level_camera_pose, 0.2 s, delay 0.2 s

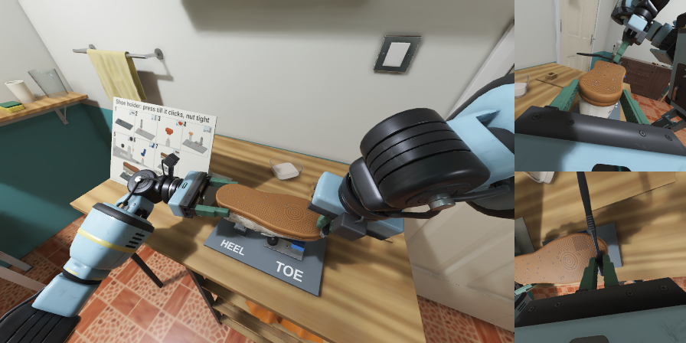R 133 297 202, -5 95 32, 91 18 -38, 12. L -66 325 293, 99 1 -17, -17 3 -99, 74. Base. Camera 466, 0 64 77, 100 0 0
R533574301495595532591518462012 L483581323599501483483503401074 B500500500

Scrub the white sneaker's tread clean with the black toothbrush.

R535575305494595530591518462000 L484581324599501486486502401066
